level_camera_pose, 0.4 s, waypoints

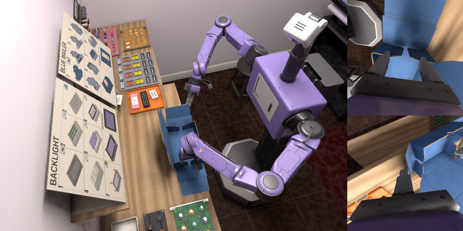R 20 1068 829, -30 82 -49, 18 -46 -87, 0. L 15 1100 505, -3 99 10, -98 -1 -20, 74. Base. Camera 1184, -5 82 57, 100 6 0
R505767457470582451518454413000 L504775376497599510402499480074 B500500500

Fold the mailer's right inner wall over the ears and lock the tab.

R502777469462578450517453413000 L504777376498599510402500480075
